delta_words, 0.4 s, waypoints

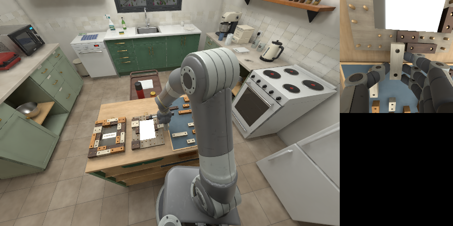R -38 727 470, -1 100 8, -20 -8 98, 24, tips 0 -25 176, 30 23 177, 0 22 178, -30 21 178. Base. Camera 815, 0 78 63, 100 0 0

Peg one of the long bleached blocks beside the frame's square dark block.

R left 85 down 3 near 92 tipaway 0 close 14t500509497i500496499m500494498r500495498
